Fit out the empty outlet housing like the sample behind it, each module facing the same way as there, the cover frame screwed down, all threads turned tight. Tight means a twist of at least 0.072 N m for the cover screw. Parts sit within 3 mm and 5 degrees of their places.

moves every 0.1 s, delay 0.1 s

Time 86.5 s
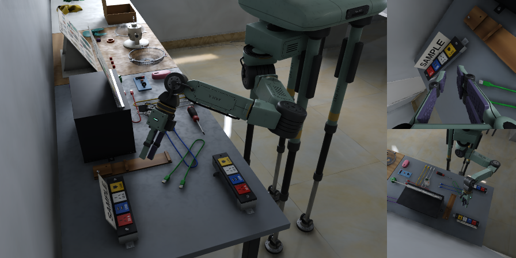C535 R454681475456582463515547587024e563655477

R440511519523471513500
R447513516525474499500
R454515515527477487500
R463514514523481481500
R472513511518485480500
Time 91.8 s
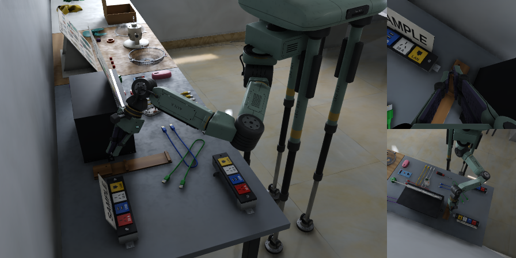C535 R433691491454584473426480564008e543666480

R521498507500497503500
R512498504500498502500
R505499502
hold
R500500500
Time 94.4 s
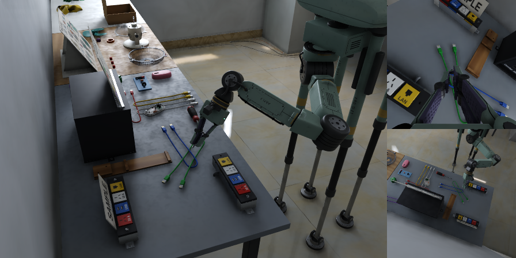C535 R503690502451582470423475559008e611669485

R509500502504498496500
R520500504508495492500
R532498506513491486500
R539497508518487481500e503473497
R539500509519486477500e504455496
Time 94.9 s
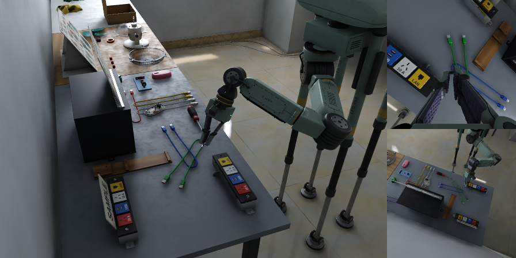C535 R515690504470594481413481545008e612664484

R534505507517488477500
R523514505514491481500
R511522503509494486500e498469502
R504519501504497492500e502469501
R502510499501498498500e503491500
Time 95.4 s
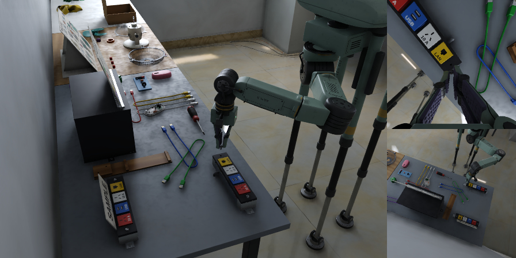C535 R526697507500600499404501529008e612649485

R500506500e503504499
Re501500500
hold
hold
hold
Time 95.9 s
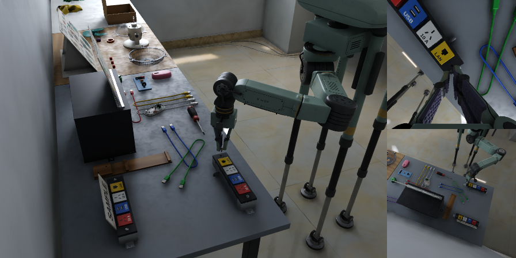C535 R526698507500600500404500528008e612650485

hold
hold
hold
R499500500
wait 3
R499505497
R498509495
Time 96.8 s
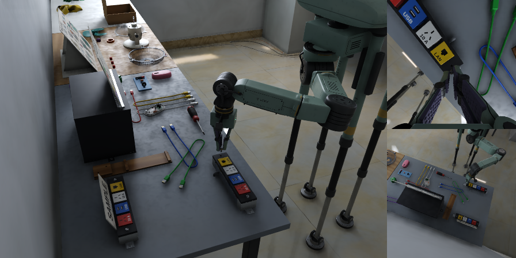C535 R525698507500600500404500528008e612650485

R498509496
R499507499
R500504500
R500503500
hold
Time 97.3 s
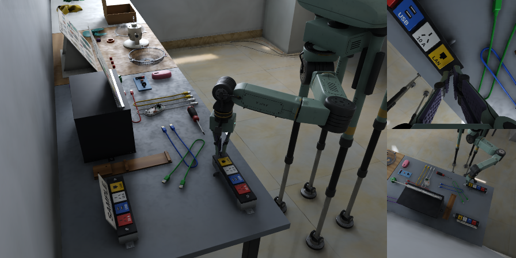C535 R525701505500600499404500528008e612651484

hold
R500501500
R500498500
R500497499
R500498498
R500500499
R500501500
R500502500
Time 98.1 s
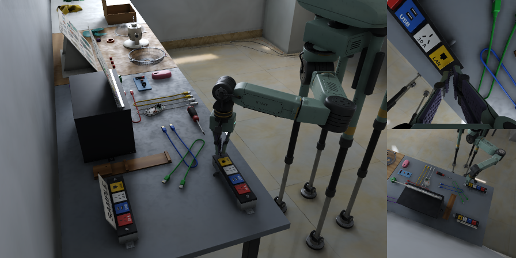C535 R525701505500600500404500528008e612651484

R500503500
R500503500
R500503500
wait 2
R500501500
R500498500
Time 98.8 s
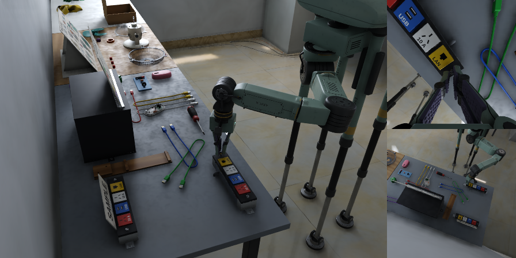C535 R525701505500600499404500528008e612651484

R500498502
R501498503
hold
R500501500
R500502500
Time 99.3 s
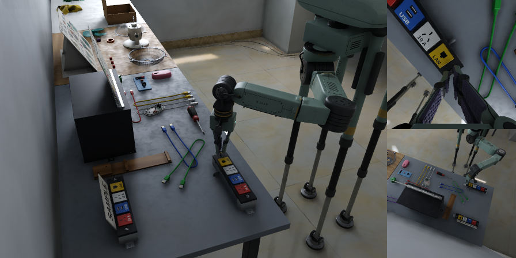C535 R525701506500600500404500528008e612651484

R500503500
R500503500
R500503500
hold
R500504500
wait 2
R500501500
R500498500
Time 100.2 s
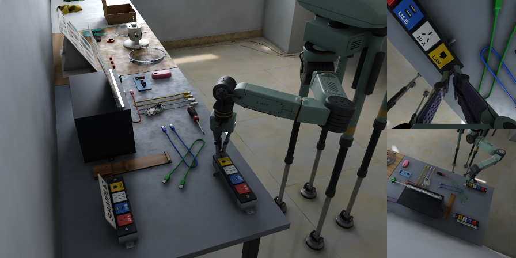C535 R525701506500600499404500528008e612651484

R499498499
R498498498
hold
R499501500
R500502500
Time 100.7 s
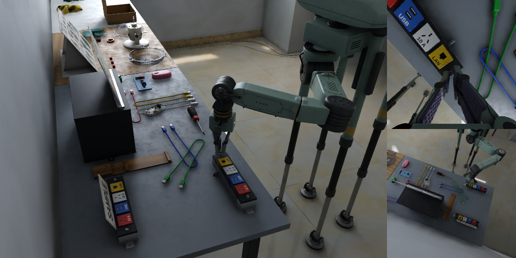C535 R524701505500600500404500528008e612651485

R500503500
R500503500
R500503500
hold
R500504500
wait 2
R500501500
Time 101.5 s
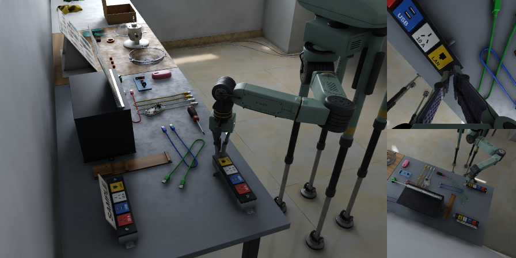C535 R524701505500600499404500528008e612651484

R500498500
R501498500
R503498501
hold
R501501500
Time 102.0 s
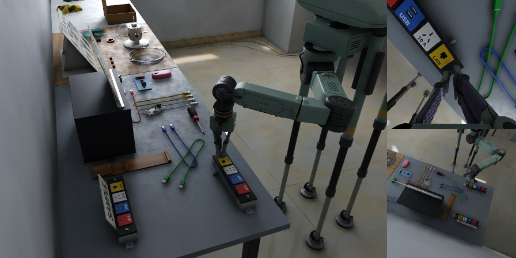C535 R525701505500600500404500529008e612651484

R500502500
R500503500
R500503500
R500503500
hold
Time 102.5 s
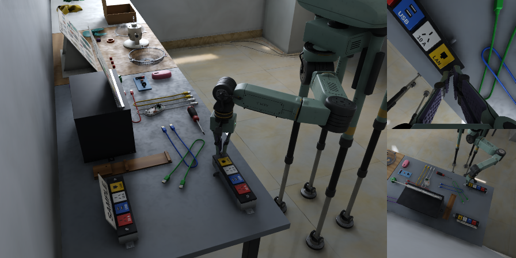C535 R525702505500600500404500528008e612651484

hold
hold
R500502500
R500504500
R500505500
R500505500500502500500
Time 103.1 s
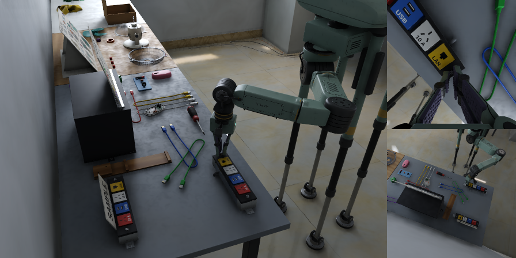C535 R525703505500600500404500528009e613652484

R501503500500515500500
R502503500501529500500
R503503499501539499500
R503503499500544499500
R503503499500542500500e501507500
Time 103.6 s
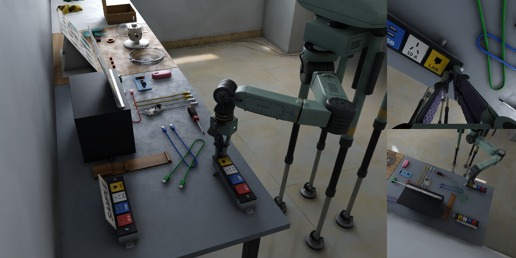C535 R526704505500600500432500574008e613653484

R502502499500535500500
R501501500500521499500
R501499500501508499500
hold
R501497501
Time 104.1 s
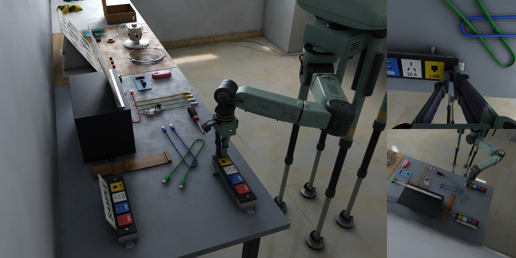C535 R526704504500600500460500592008e614654484

hold
hold
R501497501500500500511
hold
hold
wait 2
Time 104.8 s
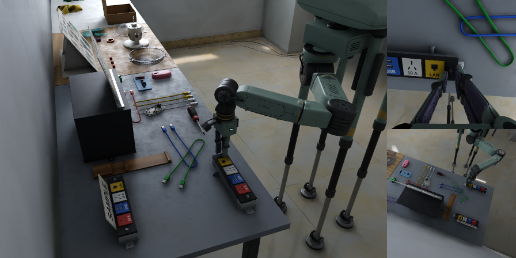C535 R526703504500600500460500592019e614654484

hold
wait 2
R500490500500501500500
R499478503498504502525
R494470514493510509500
R489468526487516517500
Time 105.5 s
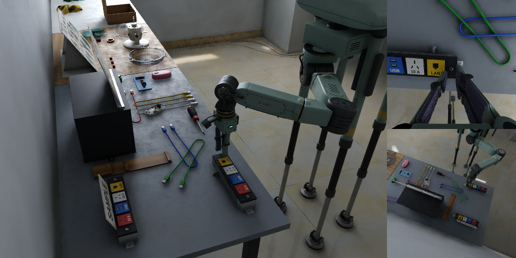C535 R526697505497600498464501593021e614650484

R485473535482520524500
R483480542481523527500
R480486551483527522500
R479490557486530512500e477498502
R478494561488534504500
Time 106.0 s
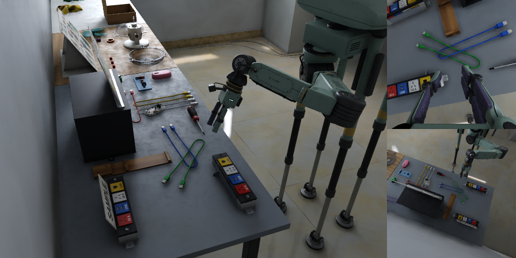C535 R518685525456587479496522598044e617646485

R479497562489535499500
R479501561489534498500
R479504561490533496500
R481508559492532487500
R483510555494529477500
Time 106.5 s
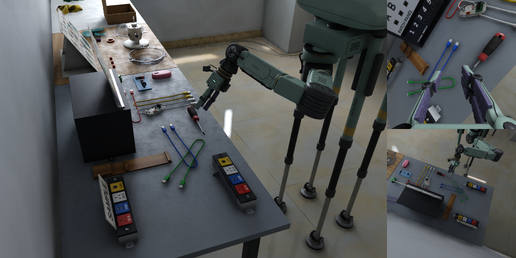C535 R506685558447584492553541574044e593641491

R486512548496525471500
R489514541497521470500e439503544
R491517535498517474500
R493518526499513482500
R496515515499508491500
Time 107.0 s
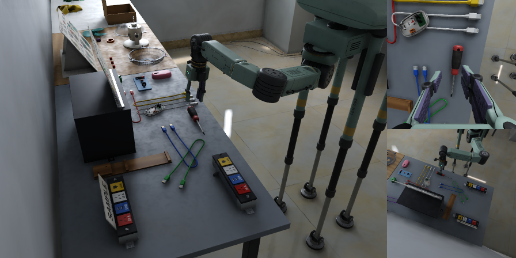C535 R499692583491600500592508539044e560639512

R498511506499504497500
R499507502500502500500
hold
hold
R500499499500500500500
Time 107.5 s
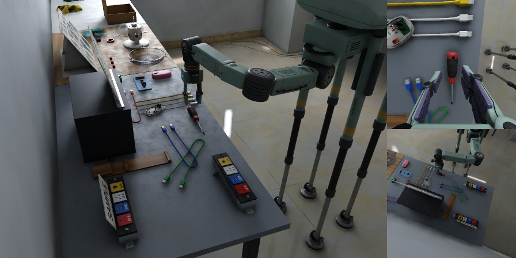C535 R498697587500600500595500531044e555642517

hold
R500500500
R500502501
R500509503
R500518505
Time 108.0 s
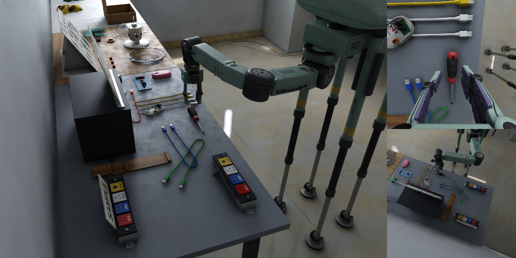C535 R498697587500600500595500531044e555642517

R500523505
R500523503
R500521501
R500519500
R500515500
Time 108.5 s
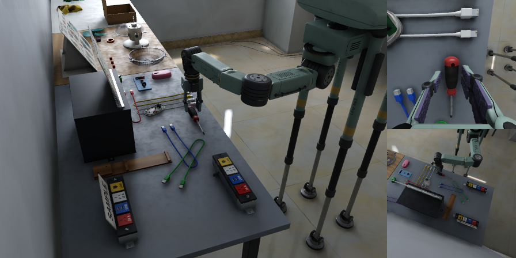C535 R498709589500600500595500530044e553647518

R500511500
R500506500
hold
hold
R500500500500500500460
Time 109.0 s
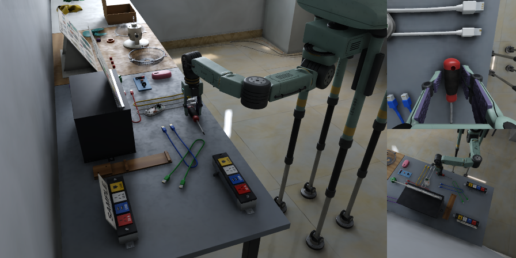C535 R498713589500600500595500530044e553650518

R500500500500500500460
R500500500500500500460
R500500500500500500463
hold
hold
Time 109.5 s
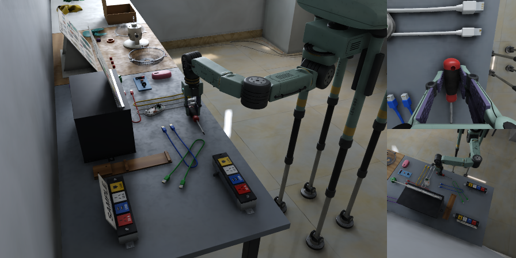C535 R498713589500600500595500530033e553650518

hold
hold
R500490500
R500479500
R500471499500499501500
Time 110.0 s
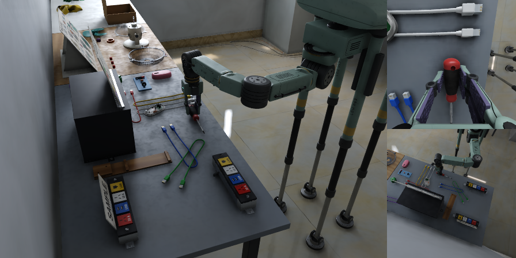C535 R498709589500600500595500530032e553648518

R500466498500497504500
R498461493501492515500
R497455486502487526500e533478471
R496455474505484533500
R495459464507482533500
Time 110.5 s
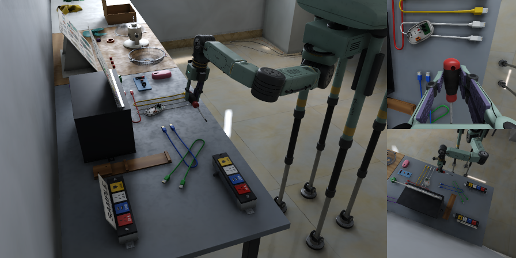C535 R497690585472596501586525544032e561639511

R495463454507479524500
R496468448507477513500
R495474441508475506500
R496479437509473503500
R496484436509472502500
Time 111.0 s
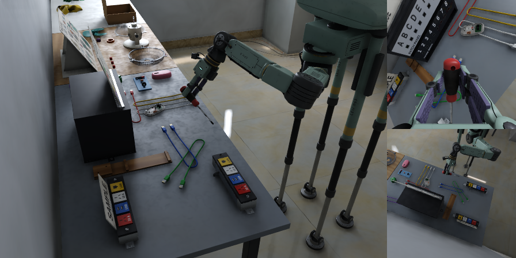C535 R494671553444582492544538581032e590636493

R496488438508473502500
R496491435508473503500
R497494436508475504500e519509492
R496499435509475504500
R496502437509477506500
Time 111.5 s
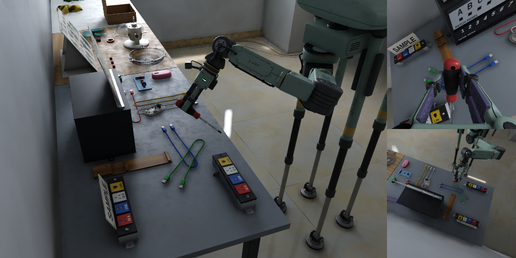C535 R492667519446582479497524597032e601639488

R496507439510481510500
R496511443510485514500
R497517454509489515500
R497521469507493512500
R498523485504496507500
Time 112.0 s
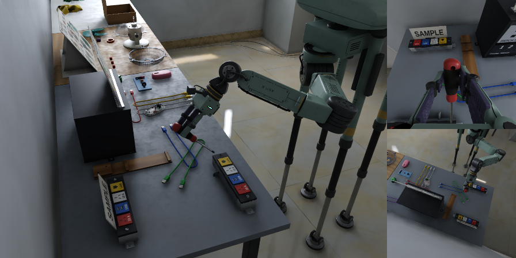C535 R491674492435573477469502595032e614655484

R500522495501498503500
R500518500
R500513501500500500500
R500506501
hold
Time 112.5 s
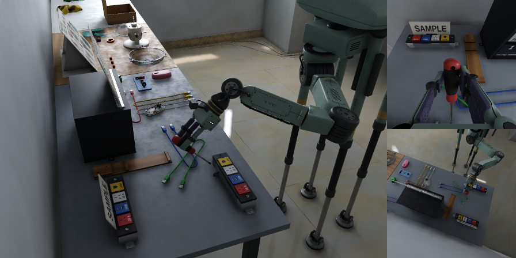C535 R490682490433571477467500595032e616661484

hold
R503500503500500500507
R506499506500500499500
R508496506502500496500
R509493505503500492500
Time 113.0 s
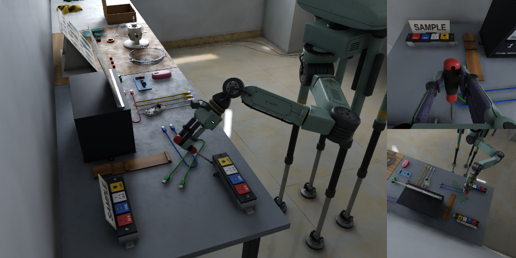C535 R492682492434572477467500595033e617661484

R510492504504500489500
R510491504504500487500
R511491504505500485500
R512490504505500484500
R513490504505500484500
